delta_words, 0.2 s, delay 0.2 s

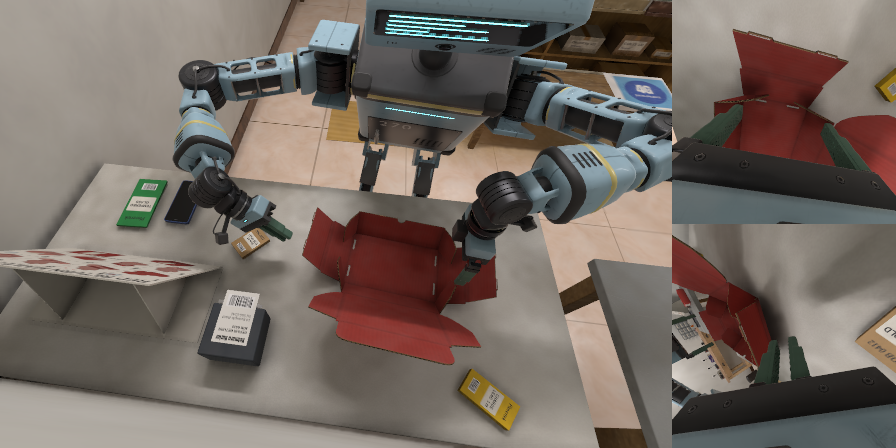R -119 685 393, 70 69 -17, -68 72 15, 14. L 292 638 312, -1 100 -5, -22 -5 -97, 110. Base. Camera 770, 1 85 53, 100 -1 0

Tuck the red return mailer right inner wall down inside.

R right 9 down 11 near 1 tipnear 1 tipright 1 L right 3 down 34 near 2 tipaway 1
